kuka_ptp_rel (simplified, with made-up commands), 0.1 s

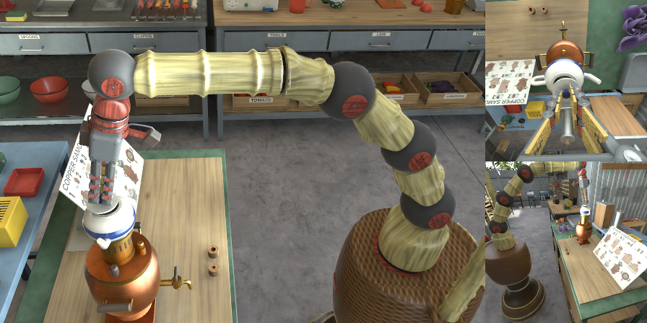R joints -14 29 9 49 -1 78 5, 778 180 456, 25 4 -97, -16 99 0, 16. Torso joints 151. Camera 458 771 1072, 4 -76 -65, -100 -8 3

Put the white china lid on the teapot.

PTP_REL {A1 0.07, A2 -0.17, A3 0.05, A4 0.15, A5 0.02, A6 -0.04, A7 -0.07}
GRIP(0.0)
